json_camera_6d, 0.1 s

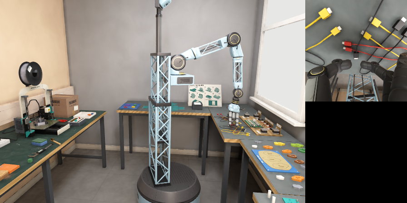R 711 188 1924, -17 96 23, -12 21 -97, 22, tips 0 -24 158, 30 122 159, 0 21 160, -30 123 159. Base. Camera 635, 0 -98 -21
{"arm": {"position": [0.711, 0.188, 1.924], "rotation": [0.979, 0.191, -0.076, -0.117, 0.214, -0.970], "gripper": 0.022, "thumb": [0.000, -0.024, 0.158], "index": [0.030, 0.122, 0.159], "middle": [0.000, 0.021, 0.160], "ring": [-0.030, 0.123, 0.159]}, "base": [0.000, 0.000, 0.000]}

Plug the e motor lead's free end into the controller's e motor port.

{"arm": {"position": [0.711, 0.211, 1.929], "rotation": [0.981, 0.176, -0.080, -0.117, 0.209, -0.971], "gripper": 0.022, "thumb": [0.000, -0.024, 0.158], "index": [0.030, 0.125, 0.156], "middle": [0.000, 0.022, 0.160], "ring": [-0.030, 0.125, 0.156]}, "base": [0.000, 0.000, 0.000]}
